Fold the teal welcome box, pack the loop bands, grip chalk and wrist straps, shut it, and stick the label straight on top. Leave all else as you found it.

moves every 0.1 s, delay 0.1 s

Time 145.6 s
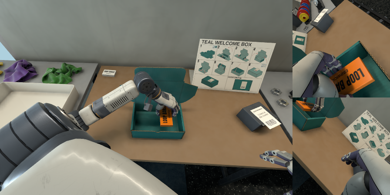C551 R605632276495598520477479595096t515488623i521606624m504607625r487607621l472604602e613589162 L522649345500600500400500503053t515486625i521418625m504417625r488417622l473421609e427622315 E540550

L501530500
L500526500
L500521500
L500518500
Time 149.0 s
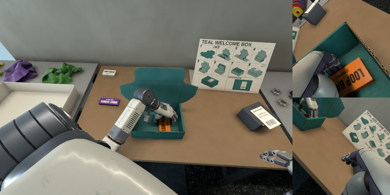C551 R605632276495598520477479595096t515488623i521606624m504607625r487607621l472604602e613589162 L522666345501600499400501503069t515495625i521411625m504411625r488411622l473408608e454640284 E540550

hold
hold
hold
L500479500e489497514
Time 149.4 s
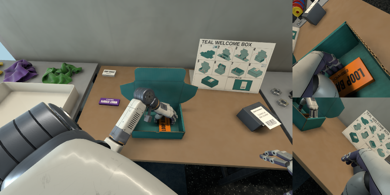C551 R605632276495598520477479595096t515488623i521606624m504607625r487607621l472604602e613589162 L522666345500600500400500503069t515495625i521411625m504411625r488411622l473408608e455640284 E540550

L500459500e479493529
L500450500e484492532
L500455499e498494524
L500463500e506496517
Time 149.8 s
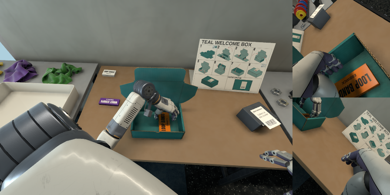C551 R605632276495598520477479595096t515488623i521606624m504607625r487607621l472604602e613589162 L522654345500600500400500503069t515495625i521411625m504411625r488411622l473408608e450638292 E540550

L499473500t500502499i500499500m500498500r500498500l500499500
L492483499500499501500
L483489498501497501500t500503500i500498500m500498500r500497500l500498499
L467493496501494501500
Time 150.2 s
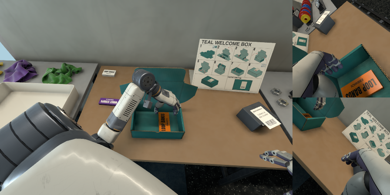C551 R605632276495598520477479595096t515488623i521606624m504607625r487607621l472604602e613589162 L521641345500600500400500502072t515496624i521410625m504410625r488409622l473408608e451636298 E540550

L454494494501491501500t500502500i500497500m500498500r500498500l499497499e457497486
L441495492501489502500i500498500m500498500e446494478
L432496491502487502500t500502500i500498500m500497500r500498500l499496498e448493466
L425496490502485502500e455493454
